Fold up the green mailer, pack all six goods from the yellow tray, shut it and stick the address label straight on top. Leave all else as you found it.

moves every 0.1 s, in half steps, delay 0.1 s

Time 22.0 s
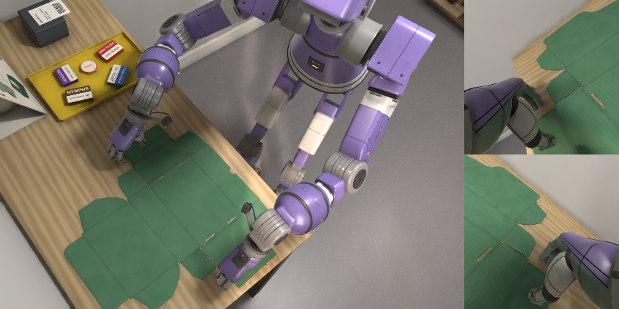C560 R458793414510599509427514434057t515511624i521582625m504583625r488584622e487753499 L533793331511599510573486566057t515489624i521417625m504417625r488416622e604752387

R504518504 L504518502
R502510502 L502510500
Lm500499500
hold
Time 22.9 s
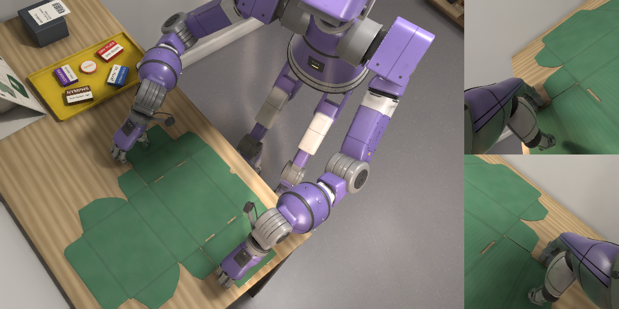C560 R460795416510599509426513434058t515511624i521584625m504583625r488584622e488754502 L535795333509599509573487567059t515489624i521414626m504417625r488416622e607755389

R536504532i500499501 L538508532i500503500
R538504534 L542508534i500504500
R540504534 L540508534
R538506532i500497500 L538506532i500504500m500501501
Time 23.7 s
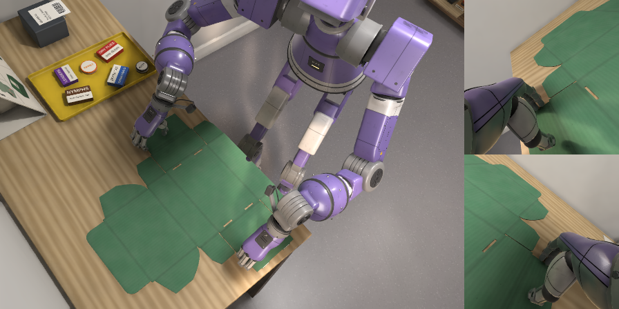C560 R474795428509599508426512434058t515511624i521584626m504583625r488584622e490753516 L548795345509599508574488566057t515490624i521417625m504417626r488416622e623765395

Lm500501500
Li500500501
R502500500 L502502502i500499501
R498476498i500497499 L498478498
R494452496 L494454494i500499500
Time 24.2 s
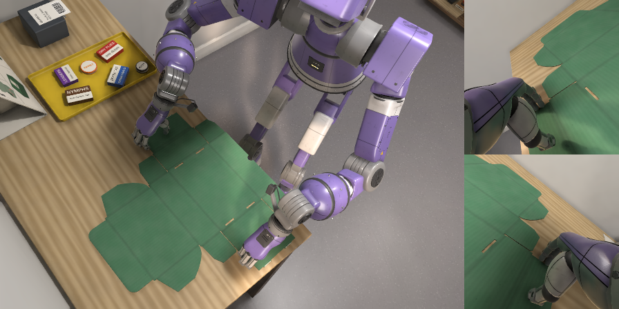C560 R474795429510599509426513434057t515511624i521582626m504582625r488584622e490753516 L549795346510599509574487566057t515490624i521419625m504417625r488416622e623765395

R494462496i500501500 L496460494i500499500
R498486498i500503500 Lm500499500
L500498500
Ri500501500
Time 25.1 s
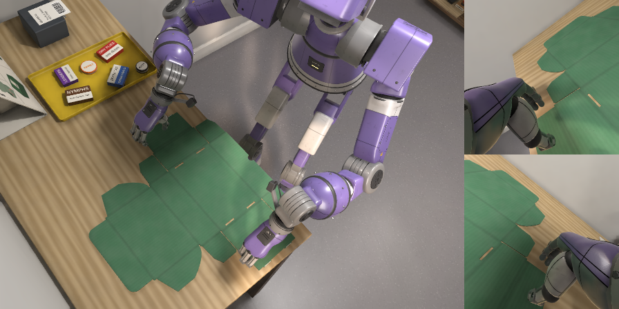C560 R473788428510599509427514434059t515508625i520588626m504576622r488580621e488751515 L548788345510599509574486566057t515490624i521418626m504417626r488416622e621762392

Rt500486498i496511497m502480462r503474455
hold
hold
Rm500500497r500500494
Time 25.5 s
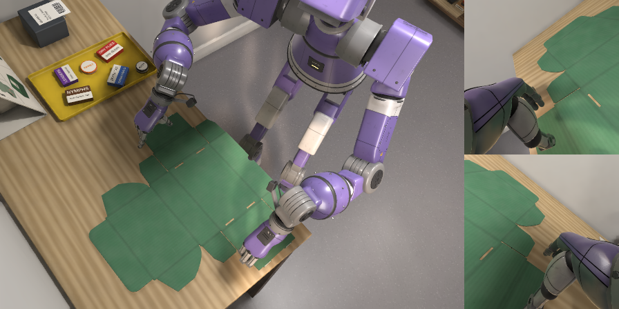C560 R473788428510599509426514434069t515489623i515602625m506543577r490539573e488751515 L548788345510599509574486566057t515490624i521418626m504417626r488416622e621762392

R498500494t500502501i500498501r500501496 L496500506t500503500i500497500m500497500r500497500
R482502464t500508501i500493500 L476500538498500502500t500508500i500491500m500492500r500492500
R466504430t500511501i500490500 L454498570t500512500i500487500m500488500r500487500
R462506416t500513501i500490496 L444498584496500504500t500510500r500490500
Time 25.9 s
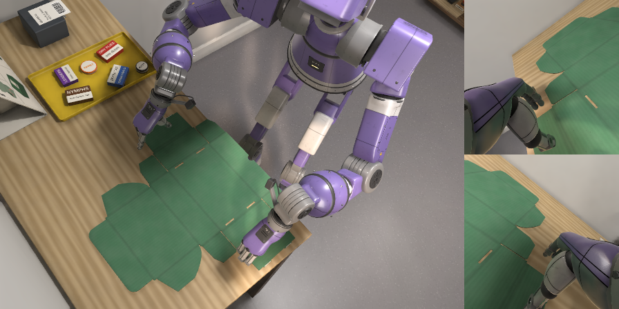C560 R472788425510599509426514434066t515490624i515598626m506543575r490540567e487752511 L546788348510599509574487566063t515492624i521414626m504414626r488413622e620764394

R460506414i500490489 L442498588496500504500e472518532
R460504414498500502500t500505499i501488483 L444498588496500504500e478506516
R460504412t500501497i500494489 L444498588498500504500e480498502
R460504412t500505493i500497492 L444498588498500504500e476490492
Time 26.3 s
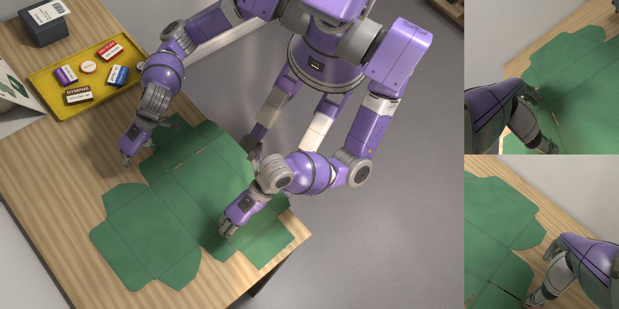C560 R463790407511599510427514434044t515504625i516582615m506543574r490540567e487754491 L533788367507600506574491567083t515502624i521404626m504405626r488404622e615767399

R460504412t501510486i500499497 L444498586498500504500e468490498
R460504414t501512489i500497499r500500499 L444500586498500504500e458498516
R460506416498500504500t501513499i502490497m500500498r500500497 L444498586498500504500
R460506414t499497501i500501500m500500499r500500499 L444498588496500504500
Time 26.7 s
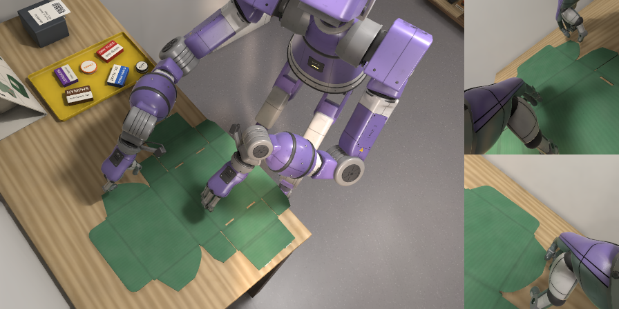C560 R455791387511599510427514434032t516514613i516578608m506543574r490540566e489750471 L521787386504600503574495567083t515502624i521404626m504404626r488404622e607765400

R462504420t500499495i500502500m500500501r500500501 L446498586496500504500
R476502448t500497492i499506501m500500501 L444498588498500504500e448492530
Rr500500501 L448498578498500504500e452478506
Rt500500497 L468498550e468482498
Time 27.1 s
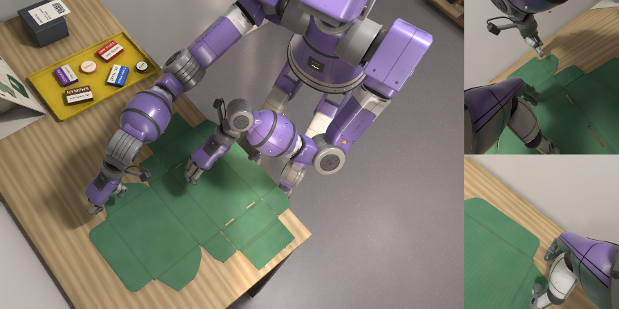C560 R448791372510599509427514433030t516515610i516577608m506543574r490540566e493740452 L508787405501600501574498567083t515502624i521404626m504404626r488404622e596766408

hold
L500500500
R500500500498500500500
R500500500
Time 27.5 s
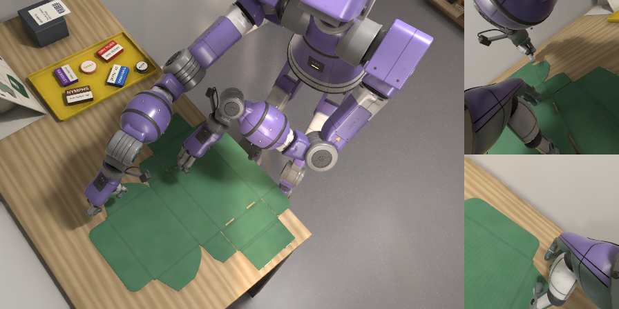C560 R448792371509599509426513433031t516516607i516579607m506543574r490540566e493740452 L504787411500600500574500567083t515502624i521404626m504404626r488404622e591763408

hold
hold
hold
R502518502 L502520502e508498490
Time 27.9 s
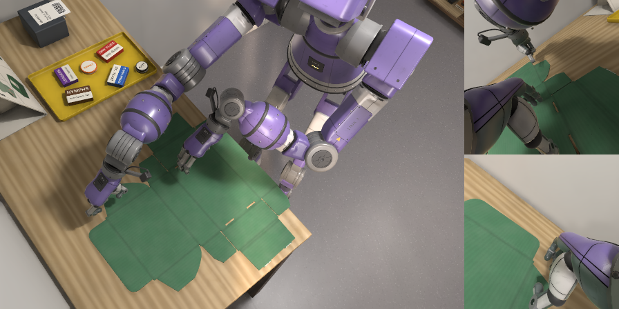C560 R448792371509599508426512433031t516516607i516579607m506543574r490540566e493740452 L504787411500600500574500567083t515502624i521404626m504404626r488404622e591763408

R502532504 L504538502e514498484
R502526502 L502540500e514502490
L500532500e510504498
L500530502
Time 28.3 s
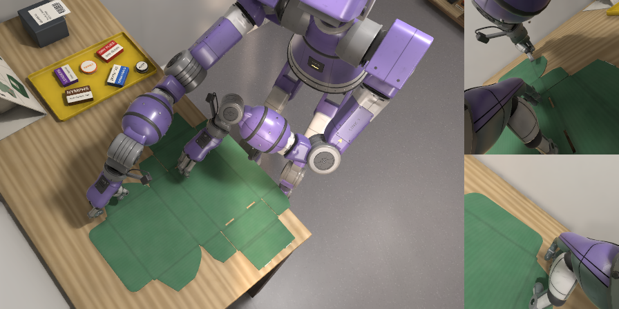C560 R448796372509599508426512433031t516516607i516579607m506543574r490540566e494741452 L504794411500600500574500567083t515502624i521404626m504404626r488404622e593763406

L500530502
L502524502
Lm501498501
hold
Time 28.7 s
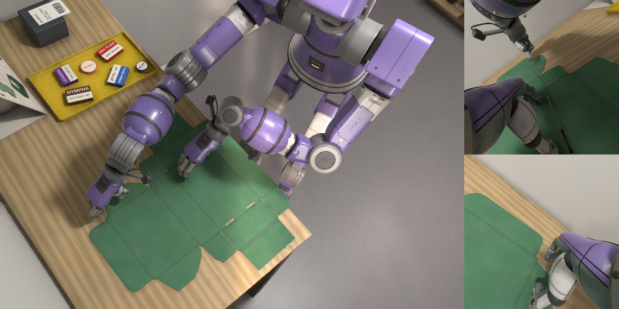C560 R448796372509599508426512433031t516516607i516579607m506543574r490540566e494741452 L504796411499600499574501567083t515503624i521404626m503405624r488404622e594764407

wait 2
Lm501497502
Lt501499500m502497502
hold
R496500498 Lm502496502
Lt501498501
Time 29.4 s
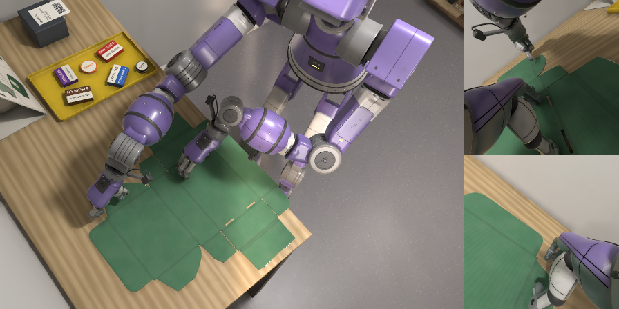C560 R448796372509599508426512433031t516516607i516579607m506543574r490540566e494742452 L504796411499600499574502567083t515503624i521404626m504405625r488404622e594764407

R498502498
hold
R500506500 Lm502495502
R502512500
R502518500
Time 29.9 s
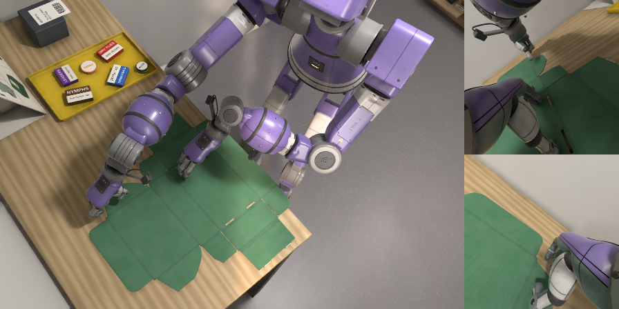C560 R448796372509599508426512433031t516516607i516579607m506543574r490540566e494741452 L504796411499600499574502567083t515502625i521404626m504405625r488404622e594764407

R502520500
R506514504 Lt501499500m502494501
R514506514
R516504516
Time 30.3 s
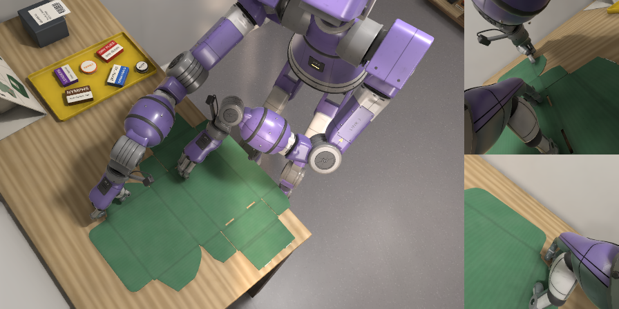C560 R449799373509599508426512433031t516516607i516579607m506543574r490540566e494743453 L504796411499600499574502568083t515502625i521404626m504405626r488404622e594764407

R508504508
R502492500502500498500 L502524500m502494501
R498474500504502496500 Lt501499500
R498460500506500494500 Lm502493501
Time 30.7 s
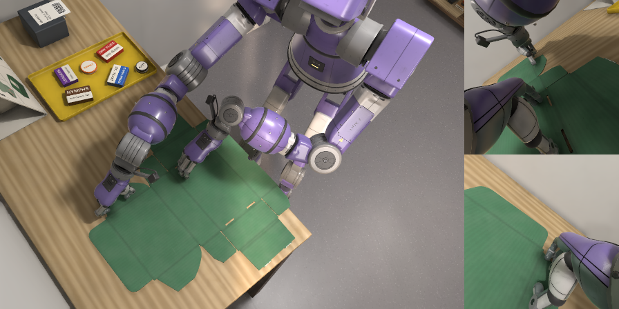C560 R452799375509599508426512433031t516516607i516579607m506543574r490540566e494746457 L504796411499600499574502568083t515502624i521404626m504405625r488404622e594764407

R500458500506500494500
R502454502506500494500
R504446504506500492500
R506446508506500492500 Lm502492501
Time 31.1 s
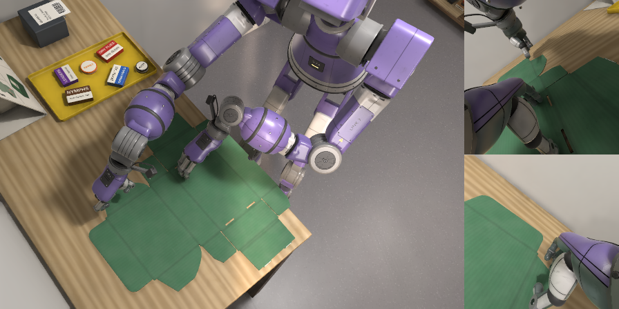C560 R453789375513598512427518434031t516516607i516579607m506543574r490540566e492742455 L504796411499600499574502568083t515502624i521404626m504405625r488404622e594764407

R508446510506500492500
R512452512508500492500
R516450512508500492500
R512462510506500494500
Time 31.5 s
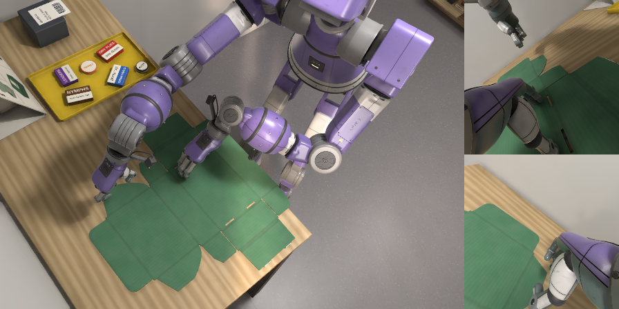C560 R455777378519597516428525435031t516515607i516579607m506543574r490540566e490739455 L504796411499600499574502568083t515502624i521404626m504405625r488404622e594764407

R504484506
R500498500502500498500 Lt500499500m502491500
R498502498
hold
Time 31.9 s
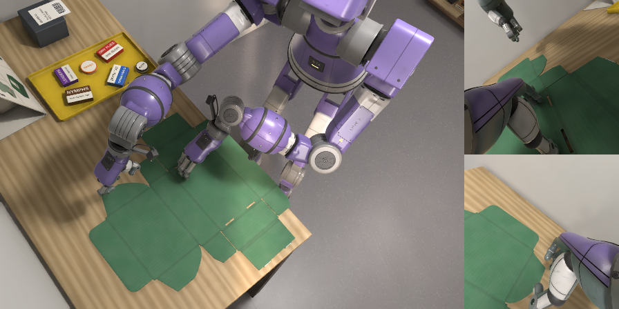C560 R457772380521596519428528436031t516515607i516579607m506543574r490540566e489737455 L504796411499600499574502568083t515502624i521404626m504405625r488404622e594764407

hold
hold
R496504498 L502522500502502498500m501493501
hold
R498504498
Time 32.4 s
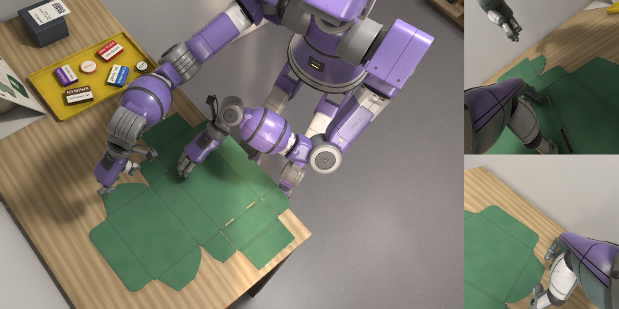C560 R457772380521596519429529436031t516515607i516579607m506543574r490540566e489737454 L504796411499600499574502567084t515502624i521404626m504403625r488404622e594764407

Lt501499501
hold
R498504498 Lm501494502
R494514496498500500500 Lm501495501
R492524494498500502500e498504506 Lm500497501
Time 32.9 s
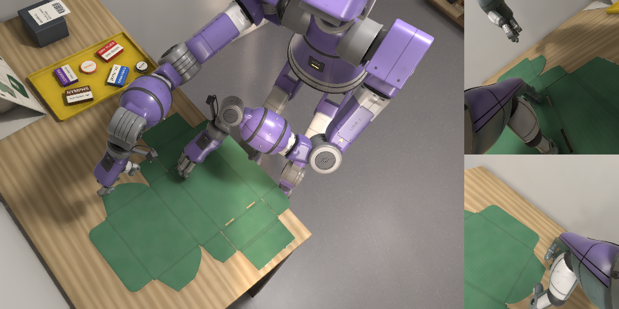C560 R457772379521596519429528436031t516515607i516579607m506543574r490540566e489737454 L504796411499600499574502567083t515502625i521404626m504403625r488404622e594764407

R490530492498500504500 L502524500t500495500i500502500m500501500
R488530492496500504500 Lt500490501i500505501m500503500
R490530492496500504500 Lt501487501i500506501m500504500
R490528492496500504500 Lt501489501i500504500
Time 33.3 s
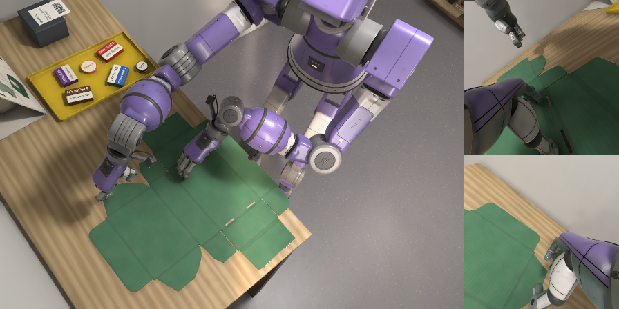C560 R455779378519597517428525435031t516515607i516579607m506543574r490540566e489738455 L504796411499600500574501567083t514502624i521406626m504403625r488404622e594764407

R492530492496500504500 Lt501491501i500502500
R492530492496500504500 Lt501492501m501503501
R490530492 Lt501494501i500501500
R490530492496500504500 Lt501495501i500500499m501502501
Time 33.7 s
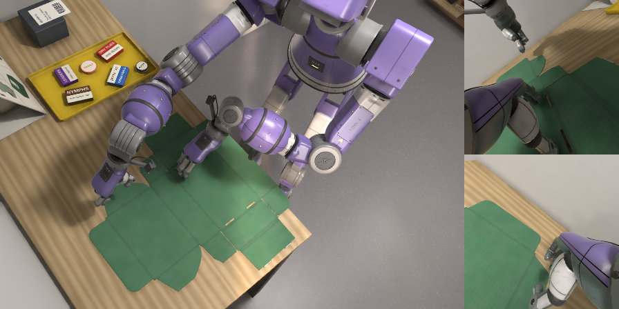C560 R453784376516598514427521435031t516515607i516579607m506543574r490540566e490740455 L504796411499600500574501567082t514502624i521407626m503403624r488404622e594764407

R490530492496500504500 Lt501496501i500499500
R490530492496500504500 Lt501497500
R490530492496500504500 Lm500501501
R492530492498500504500 Lt500498500
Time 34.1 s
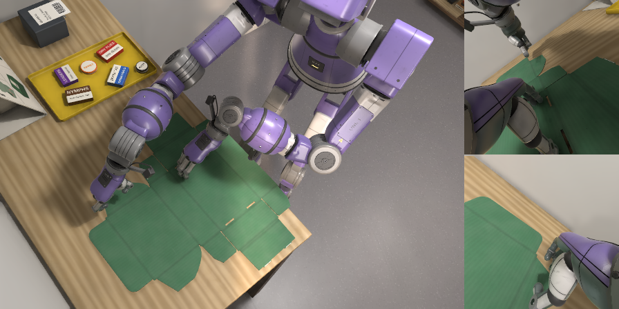C560 R451791375513598511427518434031t516515607i516579607m506543574r490540566e492741454 L504796411499600500574501567083t515503624i521406626m504404624r488404622e594764407

R492528492498500504500 Li500499500
R490528490496500504500
R490530492496500504500
R492528494496500504500
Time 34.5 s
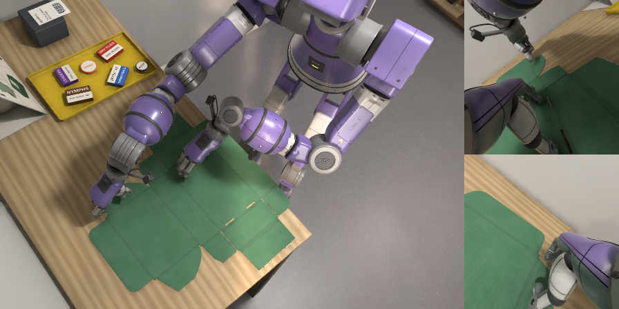C560 R450797373511599509426514434031t516515607i516579607m506543574r490540566e494742453 L504796411498600500574501567084t514503624i521405626m503404624r488404622e594764407

R506520508
R520508518
R516502516i500499500
R510502508i501494499
